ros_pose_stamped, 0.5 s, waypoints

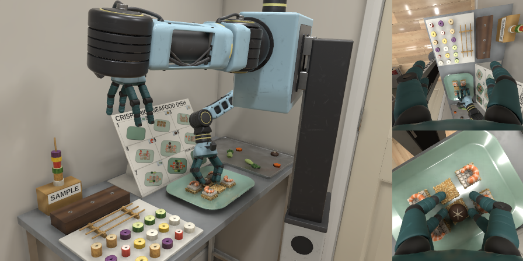R 244 -95 42, -31 29 -91, 68 73 0, 41, tips 19 -28 131, 19 28 131, -19 28 131, -19 -28 131. L 341 240 346, 0 0 -100, 93 -36 0, 112, tips 19 66 131, 19 -66 131, -19 -66 131, -19 66 131. Base. Camera -134 899 560, 38 -87 -30, -91 -41 4
right_pose: {position: {x: 0.2445, y: -0.0945, z: 0.0425}, orientation: {x: -0.360, y: -0.908, z: -0.079, w: 0.201}}
right_gripper: {position: 0.0407}
right_thumb: {thumb_x: 0.0186, thumb_y: -0.0284, thumb_z: 0.1312}
right_index: {index_x: 0.0186, index_y: 0.0285, index_z: 0.1310}
right_middle: {middle_x: -0.0186, middle_y: 0.0278, middle_z: 0.1310}
right_ring: {ring_x: -0.0186, ring_y: -0.0280, ring_z: 0.1308}
left_pose: {position: {x: 0.3414, y: 0.2403, z: 0.3456}, orientation: {x: -0.825, y: -0.565, z: -0.001, w: 0.001}}
left_gripper: {position: 0.1117}
left_thumb: {thumb_x: 0.0186, thumb_y: 0.0661, thumb_z: 0.1310}
left_index: {index_x: 0.0186, index_y: -0.0661, index_z: 0.1310}
left_middle: {middle_x: -0.0186, middle_y: -0.0661, middle_z: 0.1310}
left_ring: {ring_x: -0.0186, ring_y: 0.0661, ring_z: 0.1310}
base: {forward: 0.0000, left: 0.0000, turn_left: 0.000}

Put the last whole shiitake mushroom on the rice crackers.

right_pose: {position: {x: 0.2306, y: -0.1345, z: 0.0724}, orientation: {x: -0.339, y: -0.915, z: -0.075, w: 0.204}}
right_gripper: {position: 0.0444}
right_thumb: {thumb_x: 0.0186, thumb_y: -0.0304, thumb_z: 0.1312}
right_index: {index_x: 0.0186, index_y: 0.0296, index_z: 0.1310}
right_middle: {middle_x: -0.0186, middle_y: 0.0309, middle_z: 0.1310}
right_ring: {ring_x: -0.0186, ring_y: -0.0310, ring_z: 0.1308}
left_pose: {position: {x: 0.3415, y: 0.2406, z: 0.3455}, orientation: {x: -0.825, y: -0.565, z: -0.002, w: 0.001}}
base: {forward: -0.0001, left: 0.0001, turn_left: 0.000}
